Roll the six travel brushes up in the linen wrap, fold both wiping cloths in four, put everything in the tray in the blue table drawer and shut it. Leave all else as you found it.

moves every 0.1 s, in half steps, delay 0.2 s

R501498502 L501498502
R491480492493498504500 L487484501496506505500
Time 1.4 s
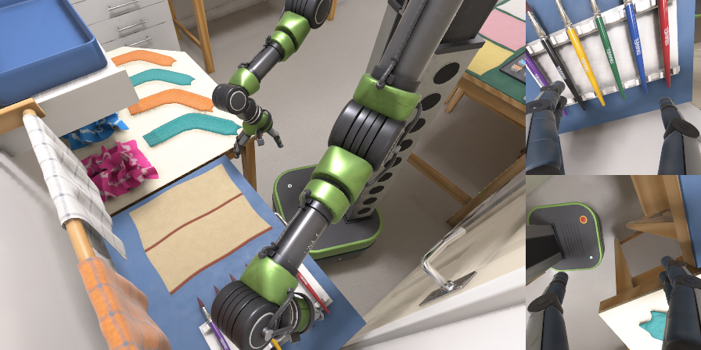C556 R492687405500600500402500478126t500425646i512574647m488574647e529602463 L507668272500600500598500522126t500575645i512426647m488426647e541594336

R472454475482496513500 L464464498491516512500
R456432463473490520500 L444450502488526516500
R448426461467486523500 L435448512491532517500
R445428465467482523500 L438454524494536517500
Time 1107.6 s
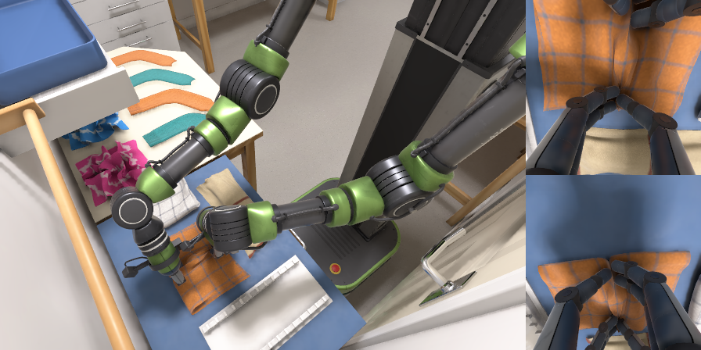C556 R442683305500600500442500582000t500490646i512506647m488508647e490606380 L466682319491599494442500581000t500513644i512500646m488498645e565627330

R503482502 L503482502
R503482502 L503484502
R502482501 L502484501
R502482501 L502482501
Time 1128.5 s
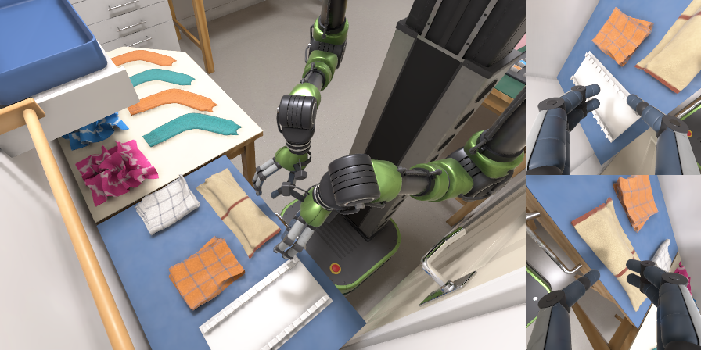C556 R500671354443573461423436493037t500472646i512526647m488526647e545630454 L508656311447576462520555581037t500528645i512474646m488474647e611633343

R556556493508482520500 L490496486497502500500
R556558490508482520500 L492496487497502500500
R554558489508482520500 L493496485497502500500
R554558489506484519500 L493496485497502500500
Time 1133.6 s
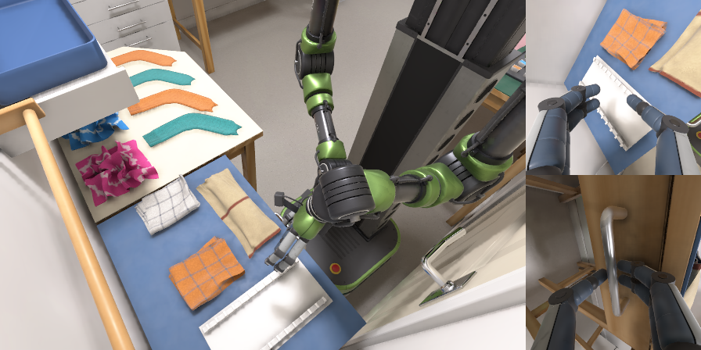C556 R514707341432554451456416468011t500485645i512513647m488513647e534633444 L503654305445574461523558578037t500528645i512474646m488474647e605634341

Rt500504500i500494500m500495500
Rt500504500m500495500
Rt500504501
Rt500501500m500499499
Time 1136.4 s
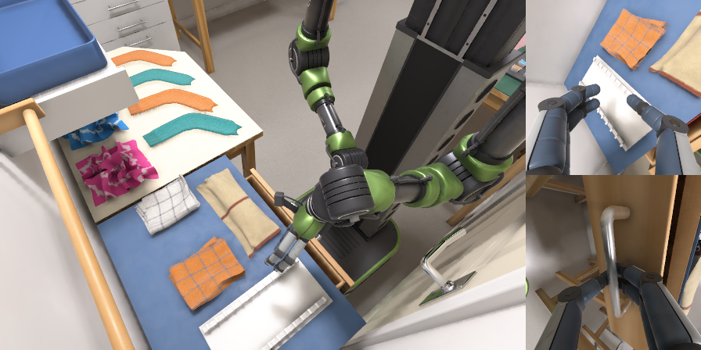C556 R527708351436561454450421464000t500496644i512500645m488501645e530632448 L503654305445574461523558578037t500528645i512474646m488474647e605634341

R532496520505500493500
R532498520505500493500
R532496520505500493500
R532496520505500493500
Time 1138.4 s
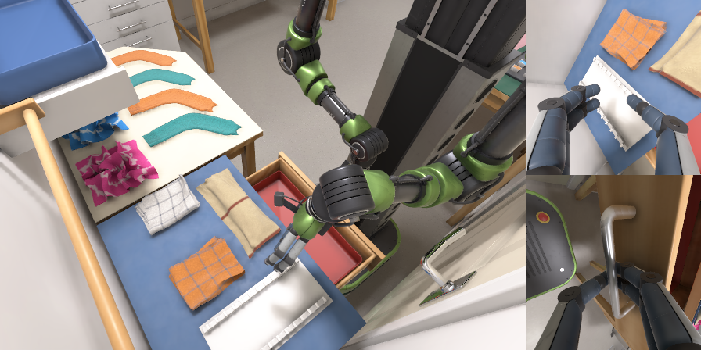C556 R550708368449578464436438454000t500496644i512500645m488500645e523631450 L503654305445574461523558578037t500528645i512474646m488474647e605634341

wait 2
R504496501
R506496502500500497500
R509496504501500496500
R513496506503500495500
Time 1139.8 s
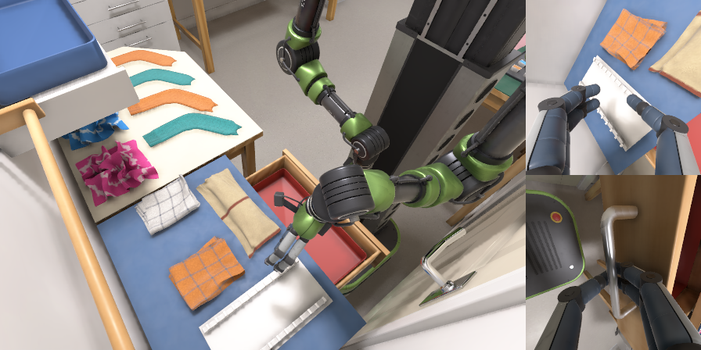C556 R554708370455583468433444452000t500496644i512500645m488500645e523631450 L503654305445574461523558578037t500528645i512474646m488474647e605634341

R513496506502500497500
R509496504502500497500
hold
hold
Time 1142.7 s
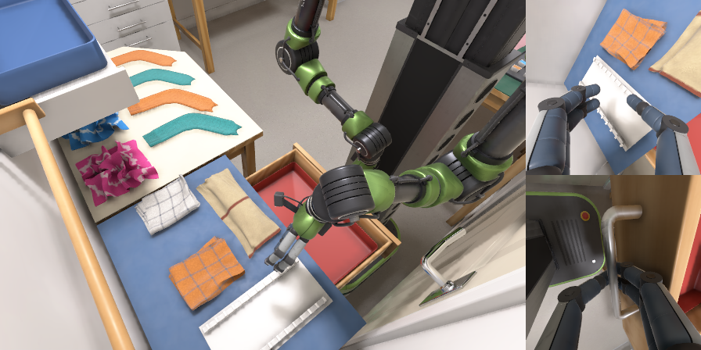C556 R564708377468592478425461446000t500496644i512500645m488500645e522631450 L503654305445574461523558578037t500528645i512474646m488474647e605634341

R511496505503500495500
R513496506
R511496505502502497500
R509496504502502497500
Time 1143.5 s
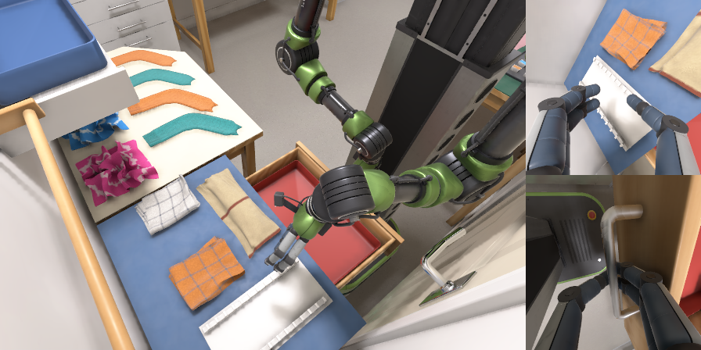C556 R567709379472594481423466446000t500496644i512500645m488500645e522631450 L503654305445574461523558578037t500528645i512474646m488474647e605634341

R503496502
R505496503500500497500
R509496504
R511496505502500497500
R510496507502500497500
R510496507503500495500
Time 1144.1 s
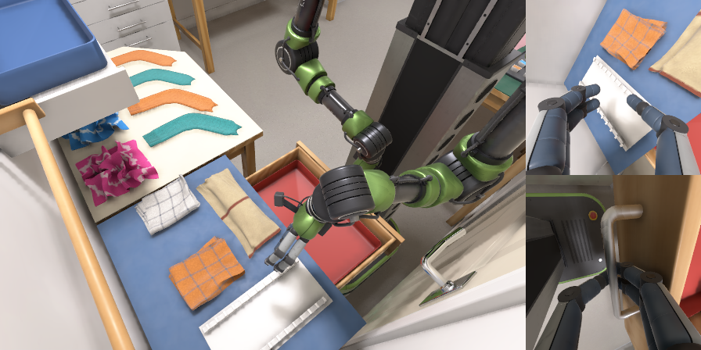C556 R567709379473594481423466446000t500496644i512500645m488500645e522631450 L503654305445574461523558578037t500528645i512474646m488474647e605634341

R511496505
R513496506502500497500
R513496506502500497500
R510496507502500497500
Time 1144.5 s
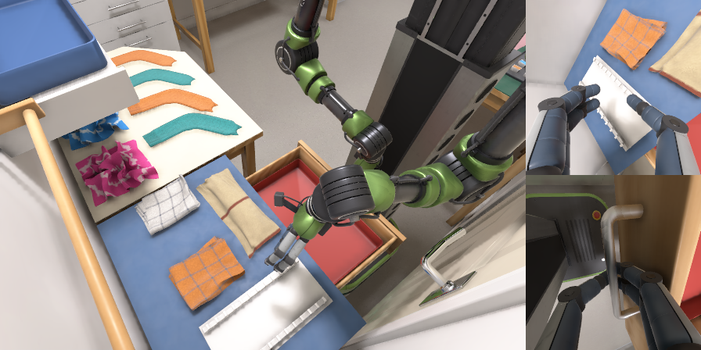C556 R569709381475595482422469445000t500496644i512500645m488500645e522631450 L503654305445574461523558578037t500528645i512474646m488474647e605634341

R508496506502500497500
R508498503
R506498502501500498500
hold
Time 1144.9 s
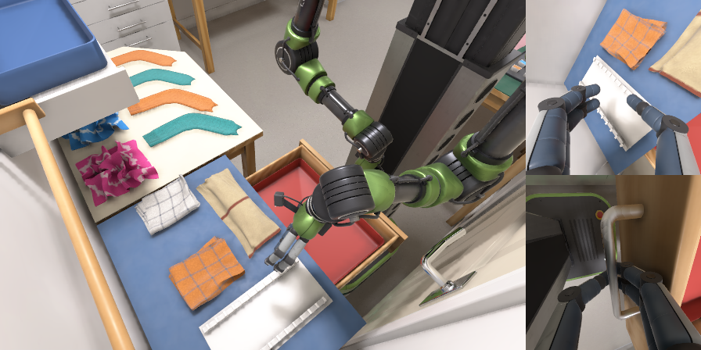C556 R570709382477596484422471445000t500496644i512500645m488500645e522631450 L503654305445574461523558578037t500528645i512474646m488474647e605634341

R503496502
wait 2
R503496500498500503500
R504496501494500508500
R503496502488500516500
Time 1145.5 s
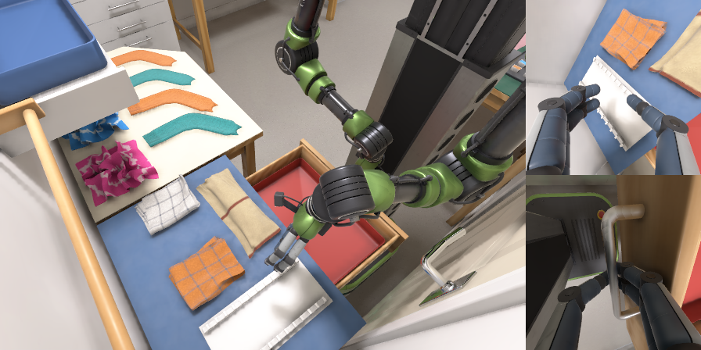C556 R571709382477596484422472444000t500496644i512500645m488500645e522631450 L503654305445574461523558578037t500528645i512474646m488474647e605634341

R503496502485500521500
R503496502485500521500
R504496501488500516500
hold
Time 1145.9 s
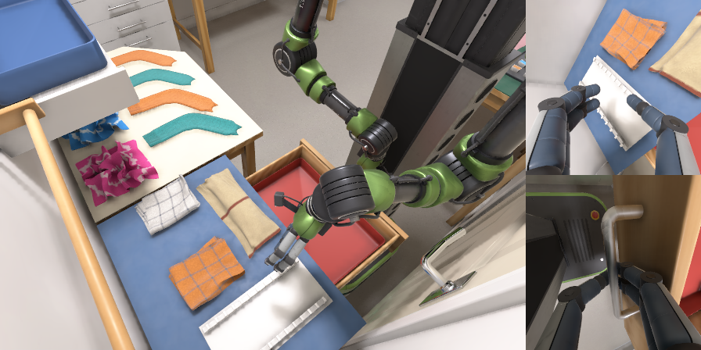C556 R571709382468592478425461447000t500496643i512500645m488500645e519631447 L503654305445574461523558578037t500528645i512474646m488474647e605634341

hold
R504496501497500500500
hold
hold
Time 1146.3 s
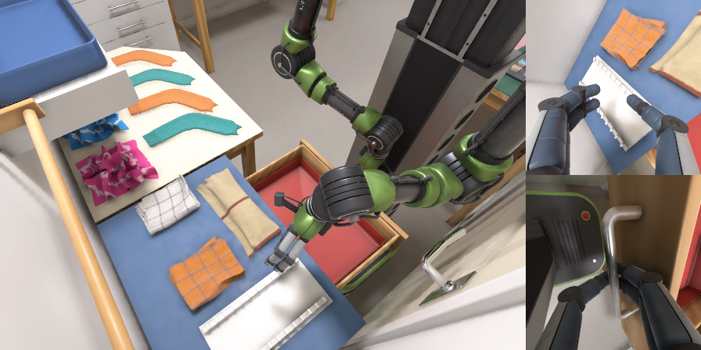C556 R571709382463589474427455448000t500496643i512500645m488500645e519631446 L503654305445574461523558578037t500528645i512474646m488474647e605634341

Rt500512494i500493495m500492495
Rt500502499i500500499m500500499
Rt500492502i500508501m500508501
Rt500484502i500515501m500515501
Rt500483502i500515501m500515501
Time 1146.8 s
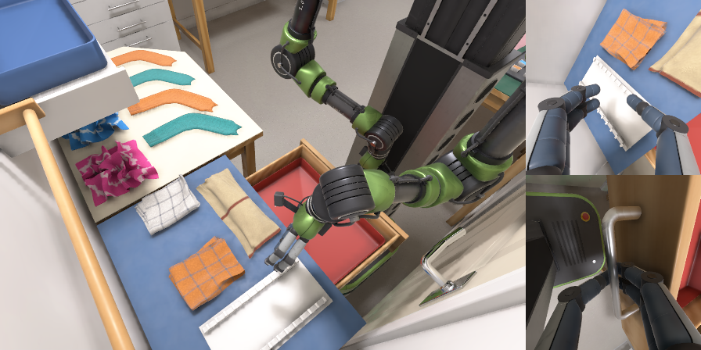C556 R571708382463589473427455449000t500496644i512502645m488502646e519631446 L503654305445574461523558578037t500528645i512474646m488474647e605634341

Rt500489500i500513500m500513500
Rt500495500i500508500m500508500
hold
Ri500506501m500505501
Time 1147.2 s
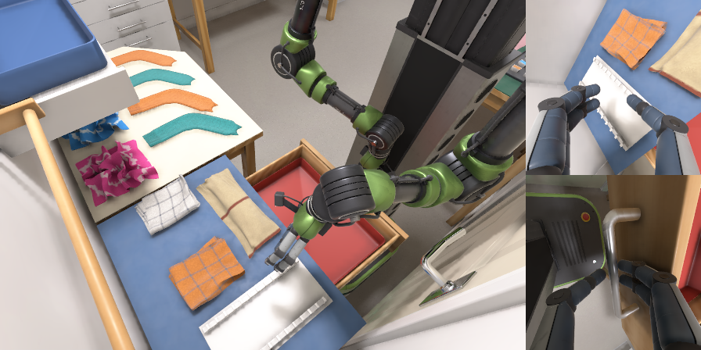C556 R571708382463589473427455449019t500480646i512515646m488515646e519631446 L503654305445574461523558578037t500528645i512474646m488474647e605634341

Rm500505501
Ri500505501m500505501
Ri500505501m500505501
Ri500505501
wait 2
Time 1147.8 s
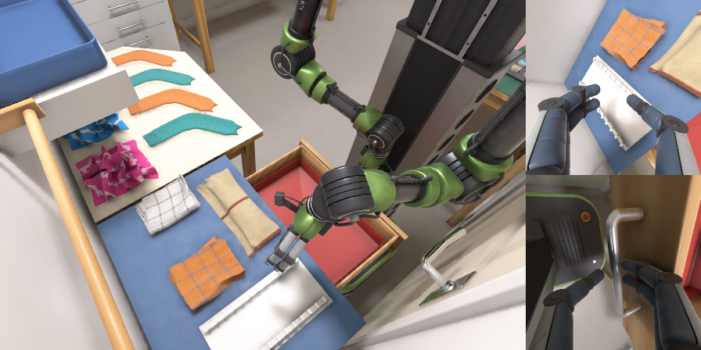C556 R571708382463589473427455449025t500478645i512520646m488520646e519631446 L503654305445574461523558578037t500528645i512474646m488474647e605634341

R500494503
R502488504
R507480507i500503501
R511474508m500500501
R515468510i500498500m500498500
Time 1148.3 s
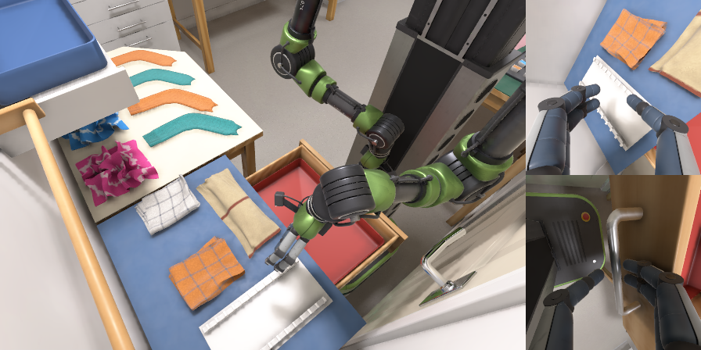C556 R571707382463589473427454449028t500478645i512523647m488523647e518631446 L503654305445574461523558578037t500528645i512474646m488474647e605634341

R515462510
R510460510i500497499m500498499
R503458507500502500500
R497458505501504498500
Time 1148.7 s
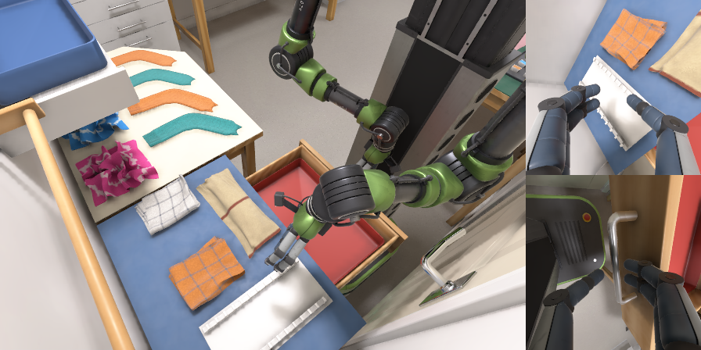C556 R574701384463589473427455449027t500478645i512522647m488522647e517631446 L503654305445574461523558578037t500528645i512474646m488474647e605634341

R493458503
R490460500500504497500
R488460499500504497500
R488460499498504499500
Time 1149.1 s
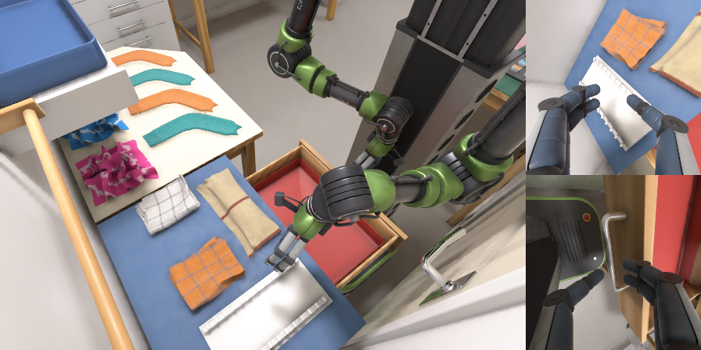C556 R573694385464590474426455450026t500478645i512521646m488521647e516630447 L503654305445574461523558578037t500528645i512474646m488474647e605634341

R488458499498504499500
R487458498498504499500
R487460498500504497500
R488462499500504497500
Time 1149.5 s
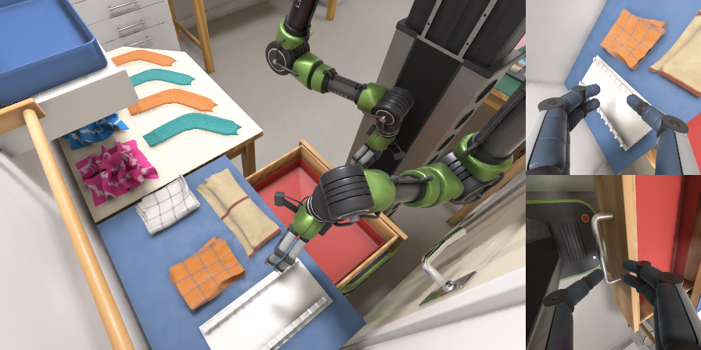C556 R571686384465590474424456452026t500478645i512521646m488521647e515629450 L503654305445574461523558578037t500528645i512474646m488474647e605634341

R488464499
R490472500500504500500
R493480500
R497490500500502500500
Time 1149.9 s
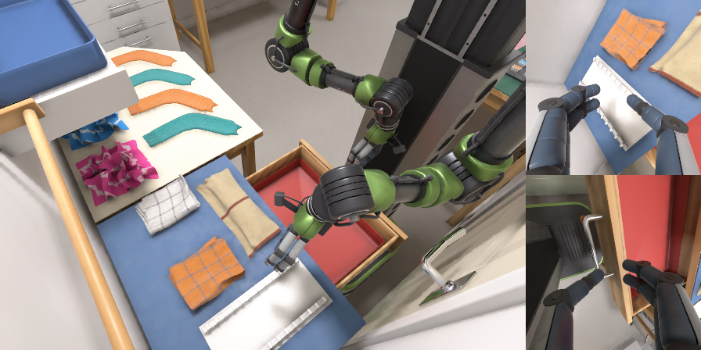C556 R569680384466591475422458454026t500478645i512521646m488521647e515629451 L503654305445574461523558578037t500528645i512474646m488474647e605634341

R500494500
hold
hold
hold
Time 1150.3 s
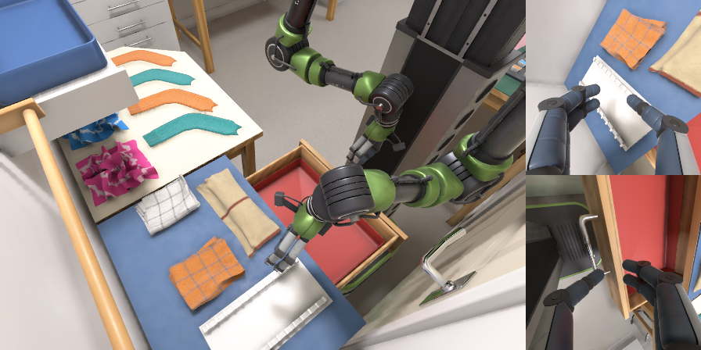C556 R568677384466591475422458455026t500478645i512521646m488521647e515629452 L503654305445574461523558578037t500528645i512474646m488474647e605634341

R492494497498506499500t500495500i500505500m500505500 L501498498
R480488493497512498500 L502498497498500499500
R460478487493520495500i500504500 L503496492497502500500
R447472482490526493500 L504494491496502502500
R435464478486530492500 L504492488496502502500
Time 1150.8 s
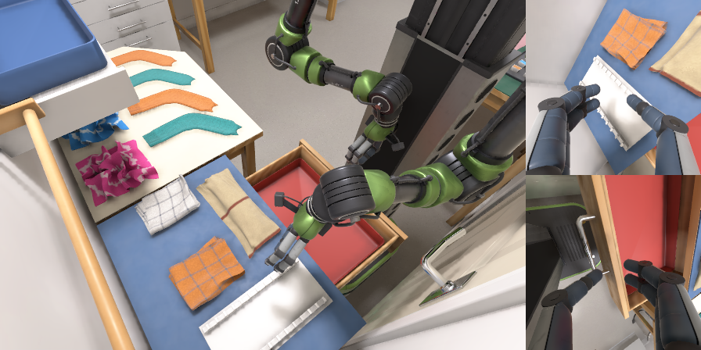C556 R565676383466591476419458459033t500474646i512525647m488525647e515628455 L503654304446574461523558578037t500528645i512474646m488474647e605634341

R428462477486534492500 L505492486496502502500
R425460474486536492500 L506492485496502502500
R425460474486536492500 L506492485496502502500
R425460474486536492500 L508492486496502502500
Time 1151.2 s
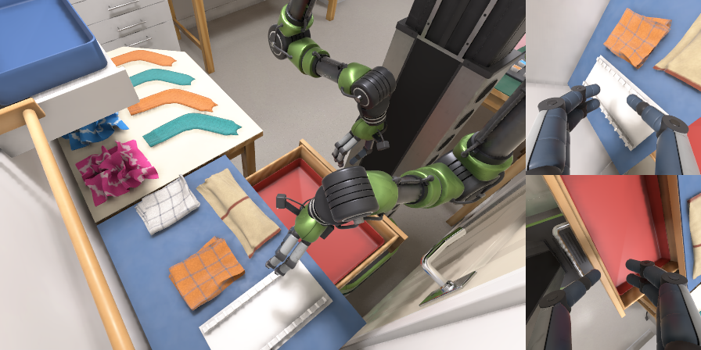C556 R553669379466591476411461478035t500473646i512525647m488526647e520625466 L504653302444573460524560576037t500528645i512474646m488474647e605634341

R426460473484536491500 L505492486496502502500
R425462471486536492500 L506492485494502501500
R424464466486536492500 L506492485
R424470459489536492500 L506492485496502502500
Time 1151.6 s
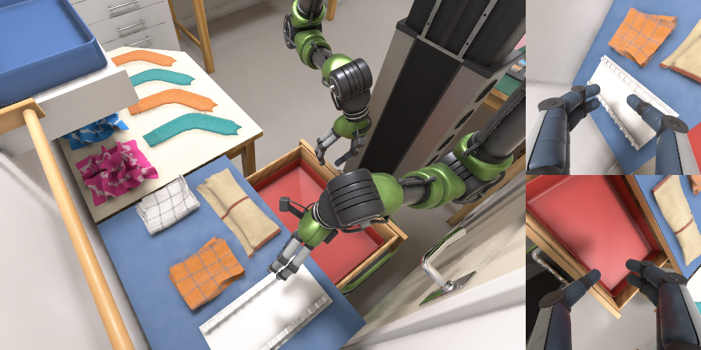C556 R541663374466591476406465500035t500473646i512525647m488526647e529624471 L505652299443571459524562575037t500528645i512474646m488474647e605634341

R426474453490534490500 L505492486496502502500
R426480448491532491500 L505492486496502502500
R429484445492530490500 L505492486496500502500
R431490442494530491500 L505492486496500502500
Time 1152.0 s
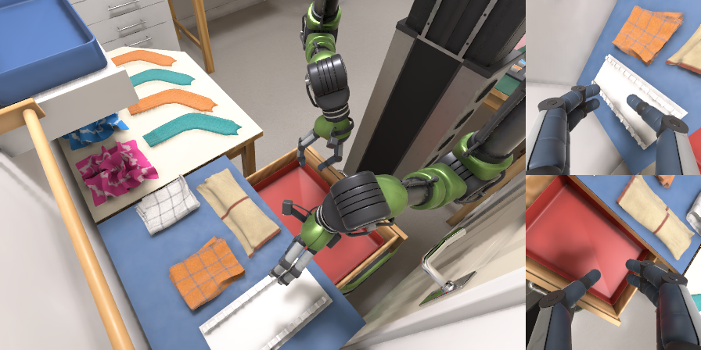C556 R527657367467591477407472523035t500473646i512525647m488526647e542627466 L505650297441570458524564573037t500528645i512474646m488474647e605634342

R433494438495528489500 L505494486496502502500
R437498433497526490500 L504494488496502502500
R438500432497526490500 L505494489496502502500
R439500430497524490500 L505492489
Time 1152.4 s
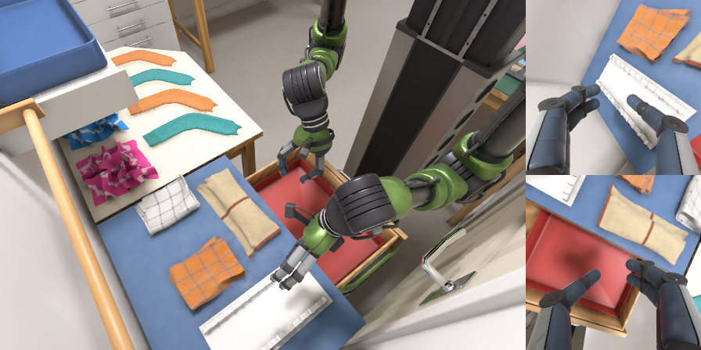C556 R515655357469593479411479541035t500473646i512525647m488526647e544631451 L506649294440568457524566571037t500528645i512474646m488474647e605634342

R438502432495524489500 L505492489496502502500
R440502433495524489500 L504492488
R440502433497524490500 L505494489494502501500
R441502431497524490500 L505492489
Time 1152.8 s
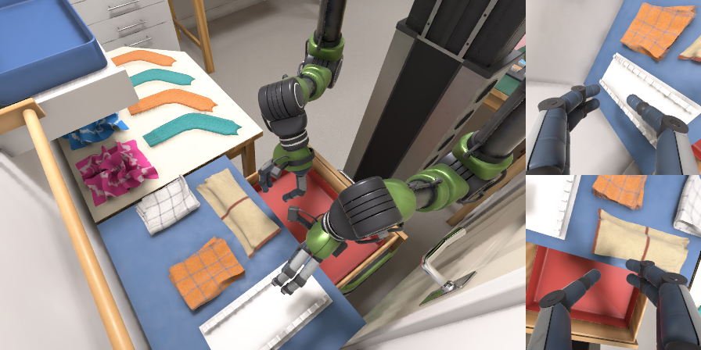C556 R503656344472594482418486555035t500473646i512525647m488526647e539634435 L507648292439566457524568570037t500528645i512474646m488474647e605634342

R441504431497522490500 L505492489496502502500
R442508430497522490500 L505492486496502502500
R443510431497520490500 L505492486496502502500
R445514429499518492500 L506492485496502502500
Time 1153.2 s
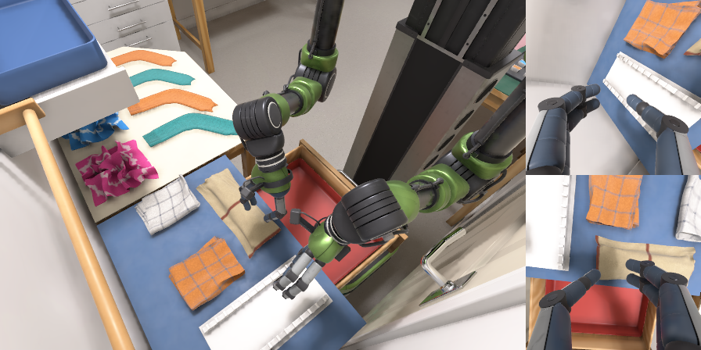C556 R492657331477596485426493567035t500473646i512525647m488526647e532634421 L507647289438565456524570568037t500528645i512474646m488474647e605634342

R446518430499516492500 L506490485496502502500
R451526431501514491500 L505490482493502503500
R455532432501512491500 L507488480493502503500
R458538431502510494500 L508488479493502503500
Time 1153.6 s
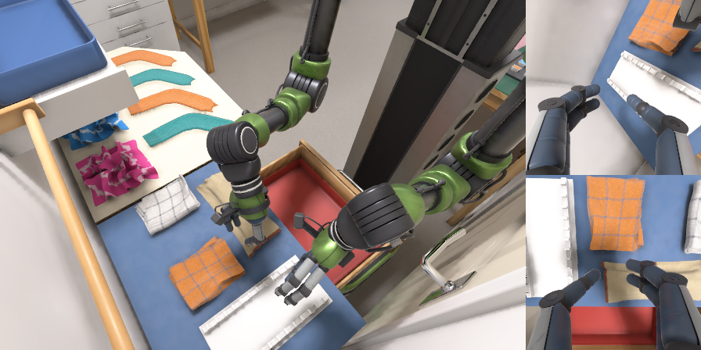C556 R482660318481597487434497575035t500473646i512525647m488526647e524631409 L508646286437563455524571566037t500528645i512474646m488474647e605634342

R460540432502508494500 L508488479493502503500
R461540434502506494500 L507488480493502503500
R464538440502506494500 L507488480493502503500
R472530453501504496500 L506490485
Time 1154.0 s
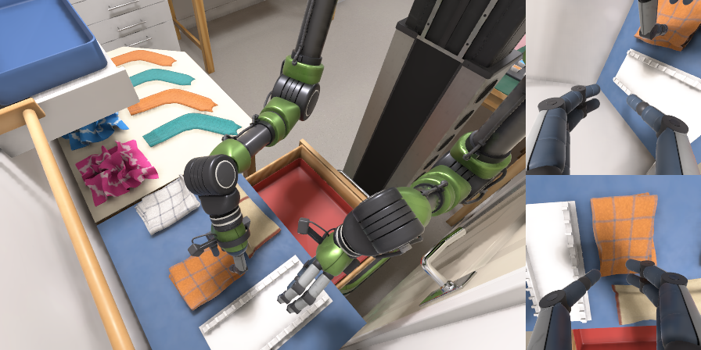C556 R473667304486599491440499580035t500473646i512525647m488526647e514625394 L509644281435560453524575562037t500528645i512474646m488474647e605634342

R480520466 L505494489496502502500
R490510483
hold
hold
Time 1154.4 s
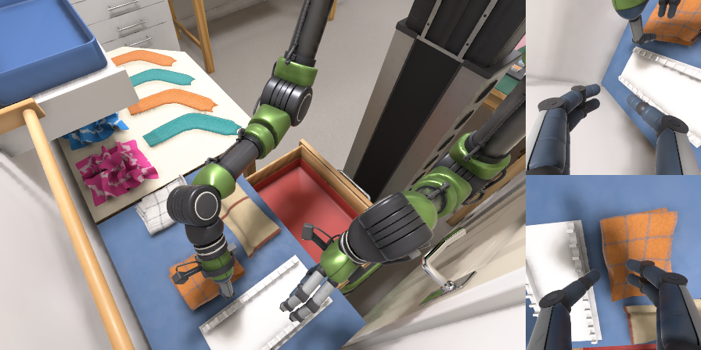C556 R468673295489599492442500581035t500473646i512525647m488526647e510621388 L510642279434558453524576560037t500528645i512474646m488474647e604634342

R502498501500502500500 L500498503
hold
hold
R500500503
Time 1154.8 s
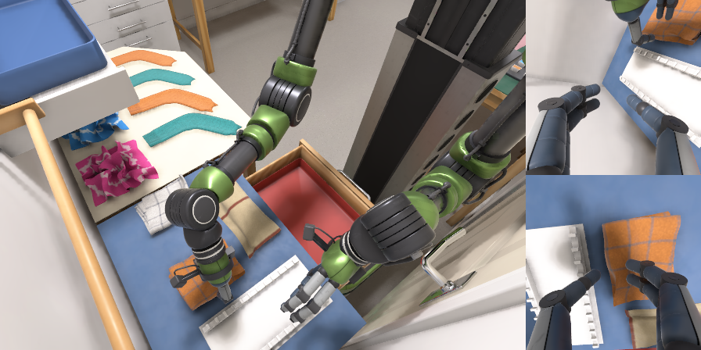C556 R468673295488599492442500582035t500473646i512525647m488526647e510620387 L510642278433557452524577559037t500528645i512474646m488474647e604634342

R500504503
R500510503501500498500
R499514502
R499516502501500498500
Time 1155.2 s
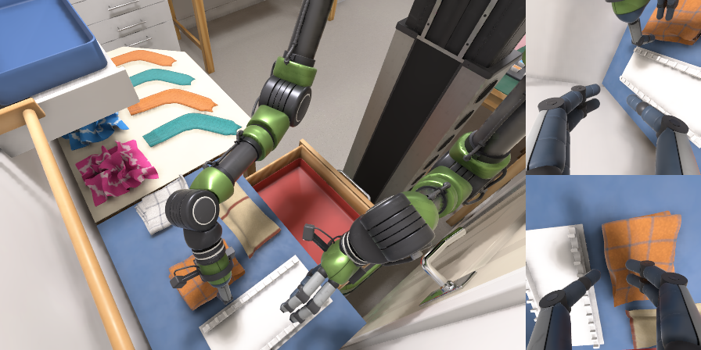C556 R468674295488599492442500582035t500473646i512525647m488526647e510620387 L510642278433557452524577559037t500528645i512474646m488474647e604634342

R498516503501500498500
R499518504502500497500
R499518504
R500520503
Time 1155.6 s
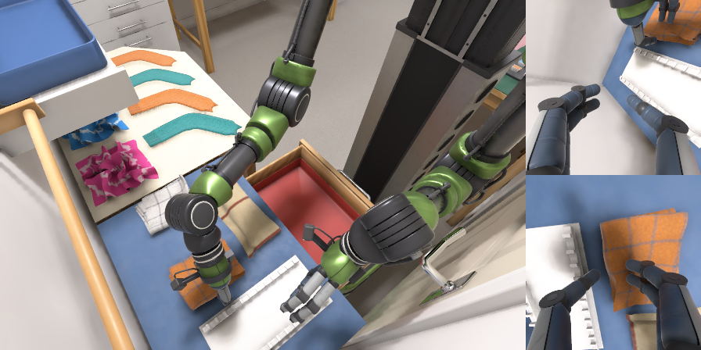C556 R467677295490599494442500582035t500473646i512525647m488526647e509619386 L510642278433557452524577559037t500528645i512474646m488474647e604634342

R500518503501500498500
R499518502
R499516502501500496500
R500512503
